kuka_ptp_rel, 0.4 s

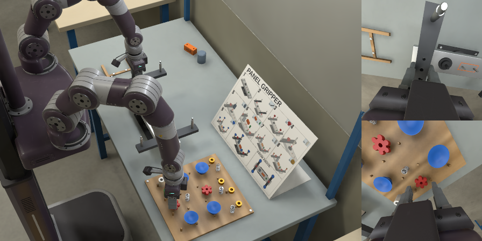R joints 41 39 32 98 0 11 -11, 320 -417 62, -1 0 -100, -51 -86 0, 51. L joints -9 28 33 99 0 20 9, 413 131 126, 0 0 -100, -1 -100 0, 34. Torso joints 812. Base. Camera -42 -1218 1448, 29 60 -74, 90 -44 0

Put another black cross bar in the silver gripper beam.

L: PTP_REL {A1 -0.02, A2 0.66, A3 0.37, A4 -0.25, A5 -0.02, A6 -0.77, A7 0.04}
L: GRIP(0.0)
